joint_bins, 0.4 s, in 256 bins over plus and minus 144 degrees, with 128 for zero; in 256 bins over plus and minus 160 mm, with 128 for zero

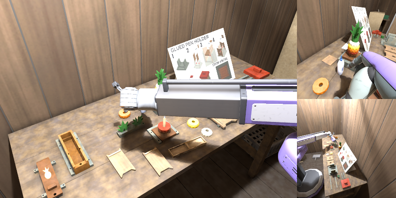R joints -58 80 222 -48 -81 141, 575 538 114, 47 23 -85, 44 -90 0, 48, tips 15 2 122, 16 93 122, 7 37 87, -9 32 78, -18 32 70. Torso joints 697. Base. Camera -182 705 756, 75 -23 -62, -29 -96 -1

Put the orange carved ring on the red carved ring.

130 126 161 129 129 128 132 128 128 128 128 128 128 128 128 128 128 128 128 128 128 128 128 128 128 128
